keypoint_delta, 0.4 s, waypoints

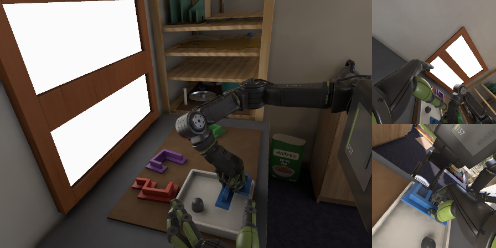R 97 489 537, -1 100 0, 94 1 -34, 8, tips 15 35 124, 23 58 125, 6 57 125, -10 43 56, -22 42 51. L 25 287 266, -6 4 100, 100 8 6, 96, tips 15 12 123, 21 -106 124, 4 -106 125, -13 -107 122, -28 -104 102. Base. Camera 570, -3 46 89, 100 6 0

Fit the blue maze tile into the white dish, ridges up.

R483516490532500512518497519t501510497i499493497m500496498r500499500l501499500 L500500500499501499499500499
